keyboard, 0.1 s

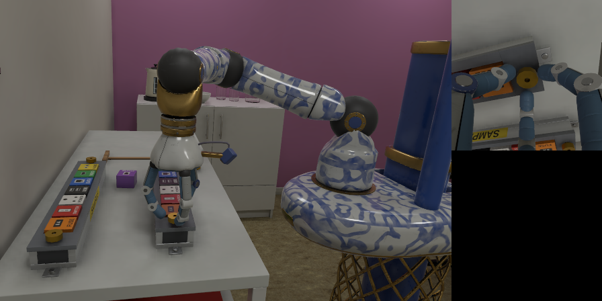R -75 289 582, -2 100 0, -53 -1 -85, 30, tips 0 -23 147, 20 11 147, -20 12 147. Base. Camera 1214, 2 28 96, 100 -6 0

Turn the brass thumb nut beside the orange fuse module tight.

> q1
